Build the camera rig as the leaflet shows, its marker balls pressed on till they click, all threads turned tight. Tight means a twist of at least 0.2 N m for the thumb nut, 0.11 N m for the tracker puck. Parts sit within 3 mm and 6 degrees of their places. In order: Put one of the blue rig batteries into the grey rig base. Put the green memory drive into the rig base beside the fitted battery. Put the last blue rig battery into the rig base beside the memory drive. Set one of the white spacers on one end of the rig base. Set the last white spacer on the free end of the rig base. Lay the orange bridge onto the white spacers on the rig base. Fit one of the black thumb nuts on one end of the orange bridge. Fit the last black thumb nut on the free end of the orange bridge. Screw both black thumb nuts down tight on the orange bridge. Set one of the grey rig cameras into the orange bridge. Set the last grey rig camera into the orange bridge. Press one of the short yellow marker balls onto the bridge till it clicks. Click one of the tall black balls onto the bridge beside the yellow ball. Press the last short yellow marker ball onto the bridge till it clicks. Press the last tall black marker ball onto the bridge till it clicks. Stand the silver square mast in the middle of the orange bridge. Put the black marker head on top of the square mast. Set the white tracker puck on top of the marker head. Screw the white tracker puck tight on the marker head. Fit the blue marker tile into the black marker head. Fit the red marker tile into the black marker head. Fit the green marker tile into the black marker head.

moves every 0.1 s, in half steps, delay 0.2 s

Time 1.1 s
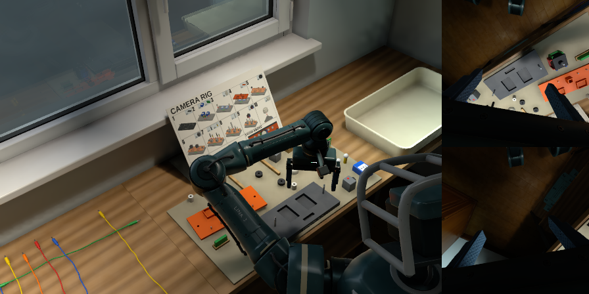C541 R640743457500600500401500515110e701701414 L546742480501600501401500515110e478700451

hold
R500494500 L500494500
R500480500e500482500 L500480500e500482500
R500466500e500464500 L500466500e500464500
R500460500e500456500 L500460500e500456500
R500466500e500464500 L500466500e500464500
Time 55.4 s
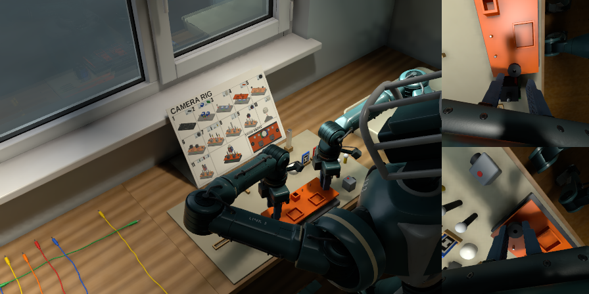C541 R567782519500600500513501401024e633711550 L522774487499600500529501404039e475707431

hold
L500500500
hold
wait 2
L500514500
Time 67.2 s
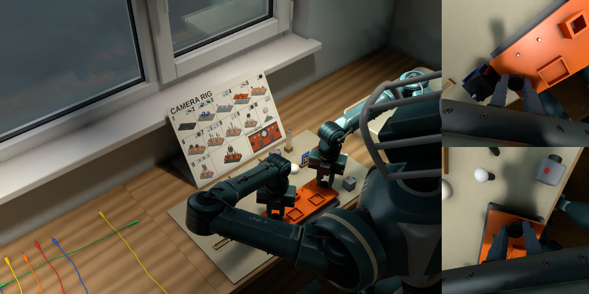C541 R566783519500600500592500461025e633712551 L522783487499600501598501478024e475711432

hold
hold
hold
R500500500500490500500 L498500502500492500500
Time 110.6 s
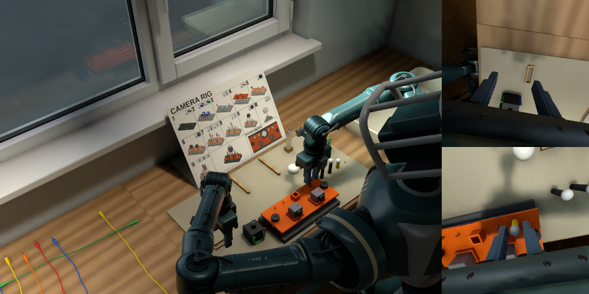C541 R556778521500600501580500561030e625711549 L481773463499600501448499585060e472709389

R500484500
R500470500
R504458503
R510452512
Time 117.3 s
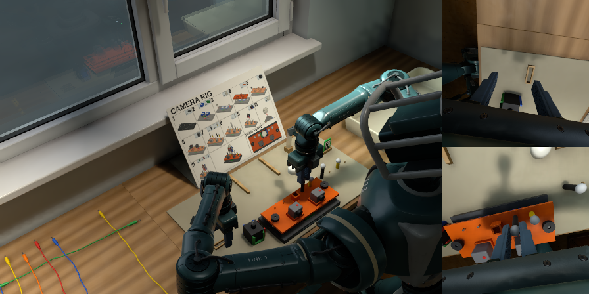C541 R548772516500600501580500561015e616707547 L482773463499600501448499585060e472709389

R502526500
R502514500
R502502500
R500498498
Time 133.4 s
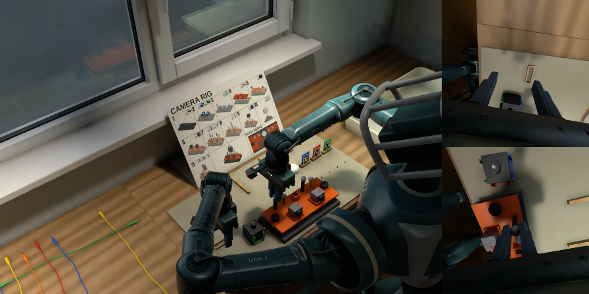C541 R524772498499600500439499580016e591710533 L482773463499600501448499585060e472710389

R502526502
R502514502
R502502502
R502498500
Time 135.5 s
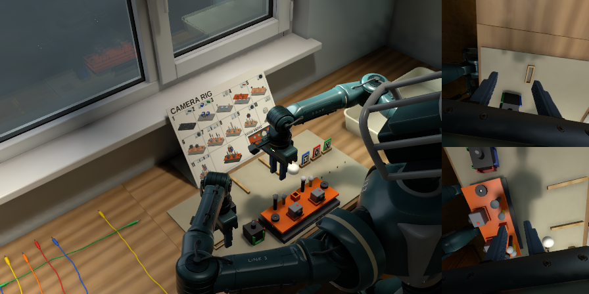C541 R529759517500600501439499580030e601704539 L481773463499600501448499585060e472710389

R531508625
R532508623
R531508625
R530508623
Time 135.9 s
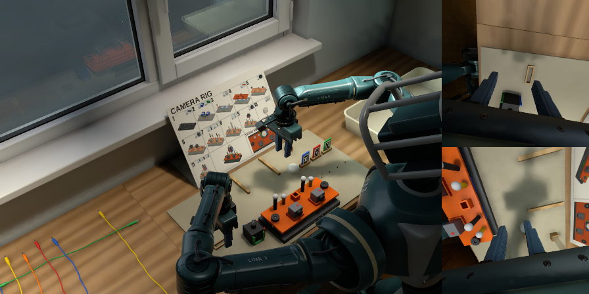C541 R535761544500600500439500580030e611707545 L481773463499600501448499585060e472710389

R530508623
R529512614500502500500
R526518601
R517524567
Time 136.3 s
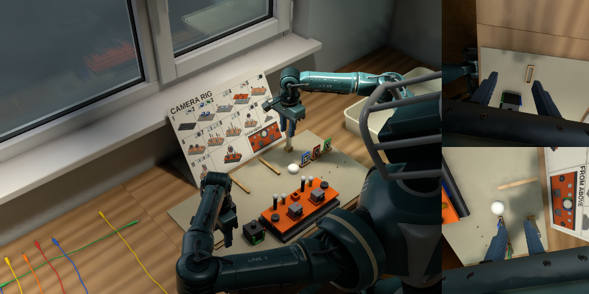C541 R542763570500600500440500580030e613710546 L481773463499600501448499585060e472710389

R506524532
R500516510
hold
hold
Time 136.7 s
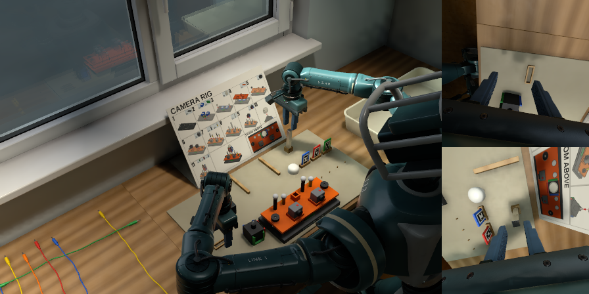C541 R544767580499600500440500580030e612713546 L481773463499600501448499585060e472710389

hold
R500508500
R500520500502498500500
R500536500
R500546500500500500500
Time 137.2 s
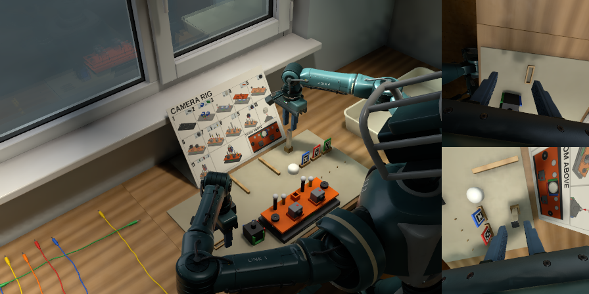C541 R544768580499600500440499580030e612714546 L481773463499600501448499585060e472710389

R498540500
R498526500500500500478
R500512500
hold
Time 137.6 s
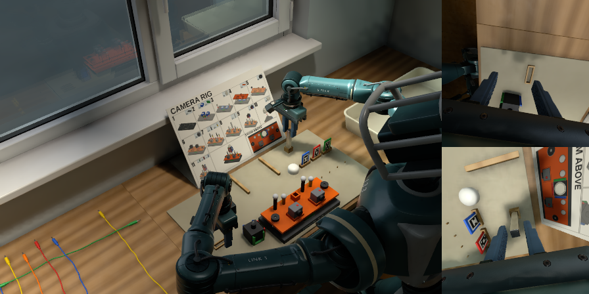C541 R544777580499600501440499580028e611718546 L481773463499600501448499585060e472710389

hold
R500498500
R500484500
R500462500
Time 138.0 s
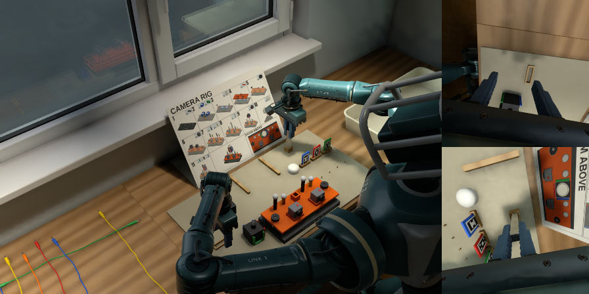C541 R544778580499600501440499580013e612718546 L481773463499600501448499585060e472710389

R498428498
R499402494
R500396482
R499408465e511446496
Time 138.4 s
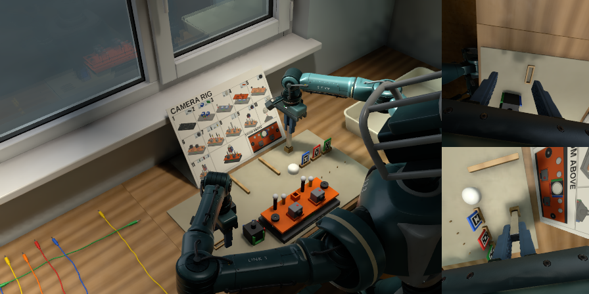C541 R544767580499600501440499580013e612711546 L481773463499600501448499585060e472710389

R498430442
R495454423
R495476405
R494490389
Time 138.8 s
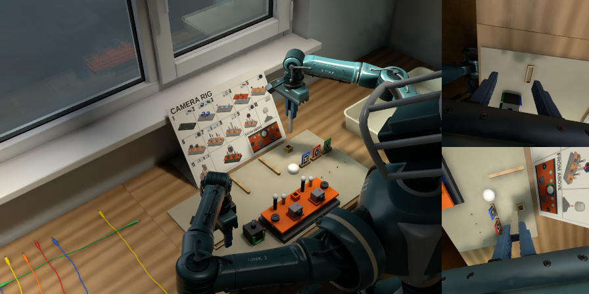C541 R544749570499600501440499580013e616702546 L481773463499600501448499585060e472709389

R494498380
R493500376
R493500374
R493502376
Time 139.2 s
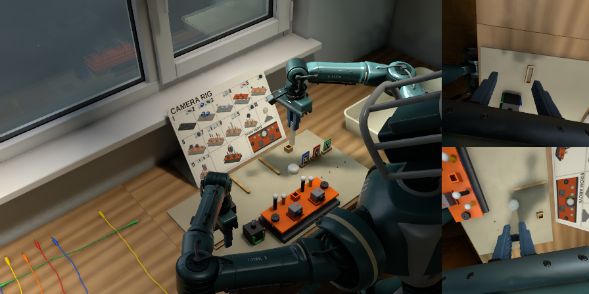C541 R543747542500600502440499580013e618700546 L481773463499600501448499585060e472709389

R492508380
R494516389
R496530411
R496544438e477510493
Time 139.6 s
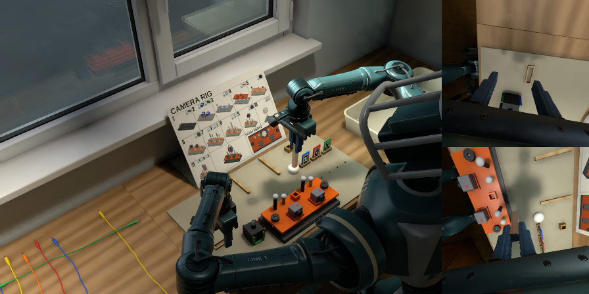C541 R542748519500600501440499580013e612698543 L481773463499600501448499585060e472709389

R499548467e484512497
R499540487
R498522498
hold
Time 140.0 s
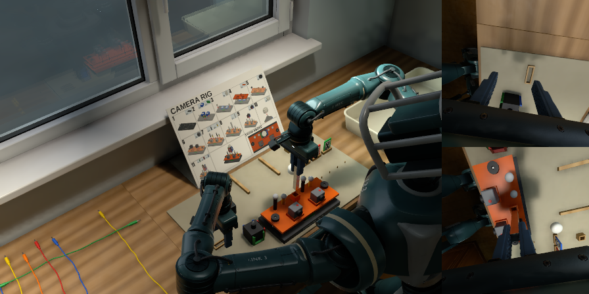C541 R541757508500600501440499580013e608701542 L481773463499600501448499585060e472709389

hold
hold
R502502500
R502506498
R500508498
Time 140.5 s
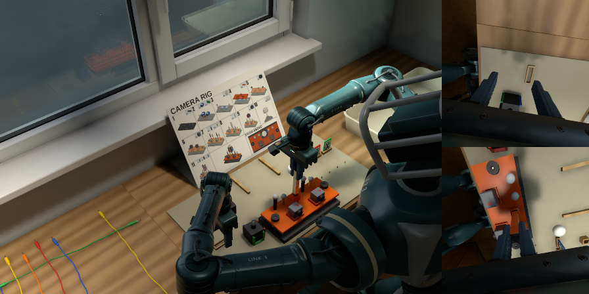C541 R541759508500600501440499580013e608701543 L481773463499600501448499585060e472709389

R500510500
R500510500
R500510500
R500510500
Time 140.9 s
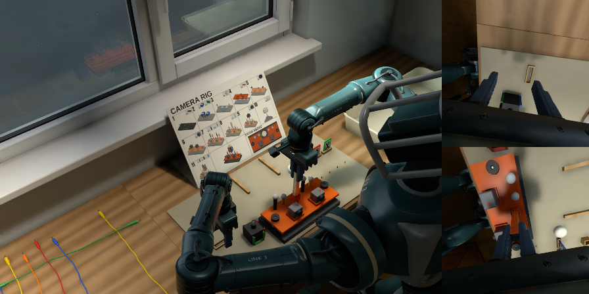C541 R541761507500600501440499580013e608702543 L481773463499600501448499585060e472709389

R500510500
R500508500
R500510500
R500510500
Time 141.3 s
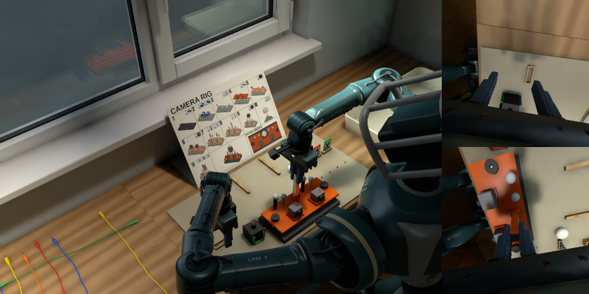C541 R541763507500600501440499580013e608703543 L481773463499600501448499585060e472709389

R500510500
R500510500
R500510500
R500506500
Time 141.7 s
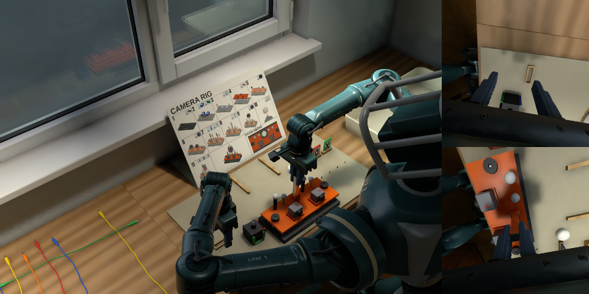C541 R541766507500600501440499580013e607705543 L481773463499600501448499585060e472709389

hold
hold
R500502500500500500513
hold
hold
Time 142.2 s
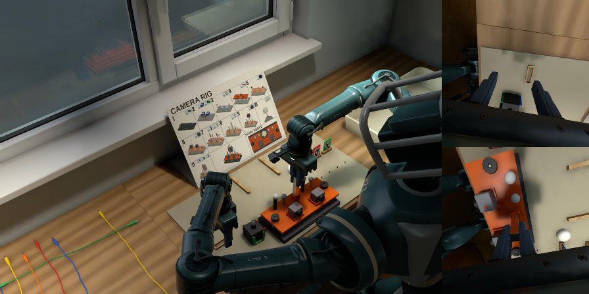C541 R541766507500600501440499580017e607705543 L481773463499600501448499585060e472709389

hold
R500490500 L507500506
R500474500 L521498517
R500458508500498500500 L544496534
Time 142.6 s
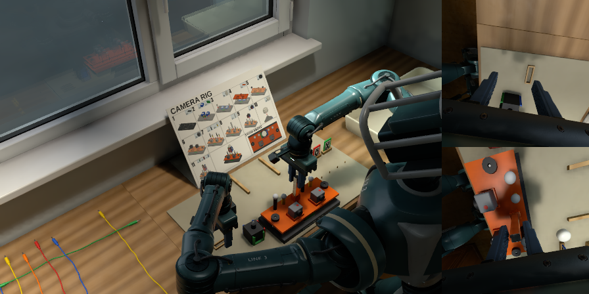C541 R541766507500600501440499580026e607705543 L482773463499600501447499585060e472709390

R502448519500496500500 L571494553
R505456546500490500500 L587496565
R509478584500482500500 L588500567
R511498613500476500527 L567508553e506486579
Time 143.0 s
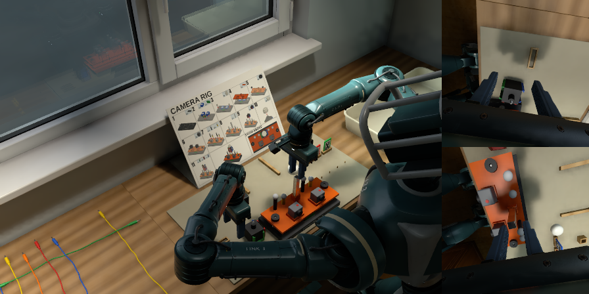C541 R542756512500600501436499577026e610701543 L495772474499600501448499585060e471707404

R513510623500470500500 L539518530e505496546
R513520613500470498500 L514518511
R509532594500472500500 L504510503
R507550575500474500500
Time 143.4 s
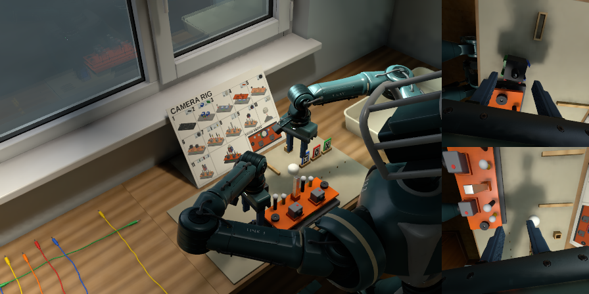C541 R544757537500600500422500563048e619705547 L505775482499600501447499585060e472706416

R506568558502474500500
R504584542502476500500
R503600527500476500500
R501592515500482500500
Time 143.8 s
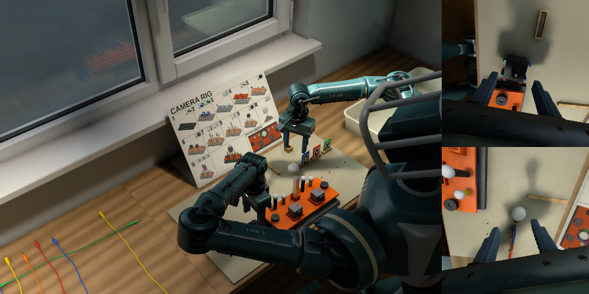C541 R545771550500600500412500547053e621713549 L505775482499600501448499585060e472706416

R501566504502490500500
R500538502502496500500
hold
R500502500
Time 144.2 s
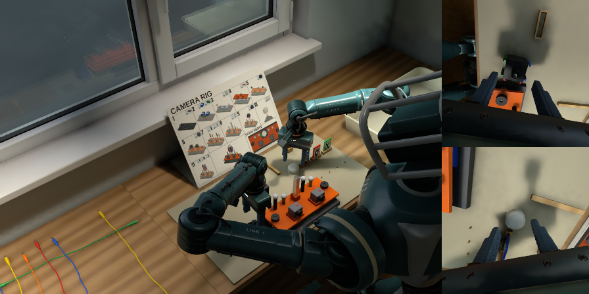C541 R545787552500600501408500538053e620720549 L505775482499600501448499585060e472706416

hold
hold
L500516500
L498534498
L500556498
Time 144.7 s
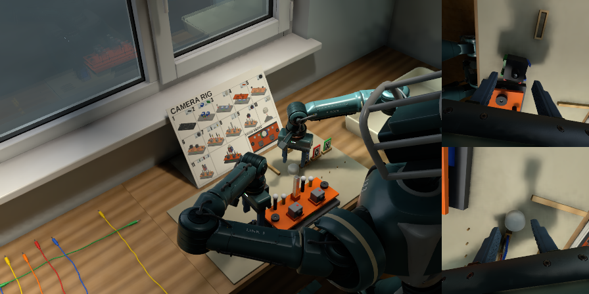C541 R545787552500600501408499539053e620720549 L505776482499600501448499585060e472707416

L500568500
L500562500
L502542500500500500477
L502520500
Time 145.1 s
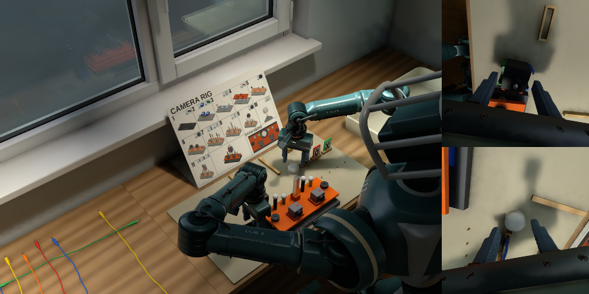C541 R545787552500600501408499539053e620720549 L505788481499600501448499585060e471713418

hold
hold
L500496500
L500482500500504500500e500484498
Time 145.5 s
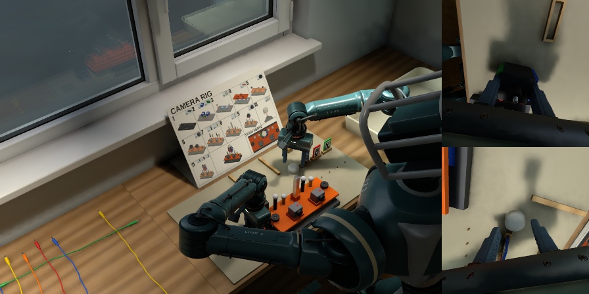C541 R545787552500600501408499539053e620720549 L505792481499600501448499585046e471714419

L500460500500512500500
L502426502500528500500
L505398505500546500500
L514386511500562500500
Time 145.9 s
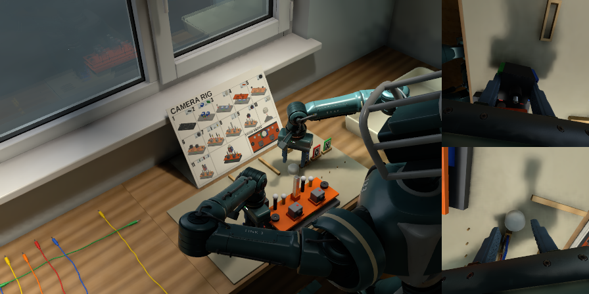C541 R545787552500600501408499539053e620720549 L505786481499600501453499588046e471710418

L521388517498572500500e511450515
L532402525498572500500e516454532
L542418533500570500500e519464545
L555444542500566500500e523472558
